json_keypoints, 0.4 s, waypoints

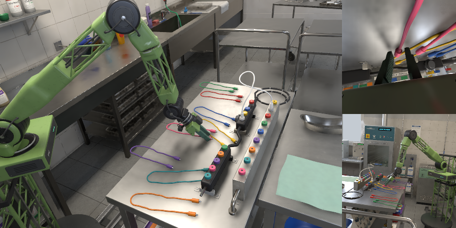R 924 -124 8, 60 -24 -76, 37 93 0, 28. Base. Camera 565 -1116 829, 16 83 -53, 96 -26 -12
{"arm": {"points": [852.0, -95.5, 99.7, 915.4, -146.7, 8.4, 933.2, -101.6, 8.3]}, "base": [0.0, 0.0, 0.000]}

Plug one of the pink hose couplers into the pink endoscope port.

{"arm": {"points": [851.9, -95.1, 100.0, 920.4, -133.2, 8.6, 927.9, -114.2, 8.6]}, "base": [0.1, 0.1, 0.000]}
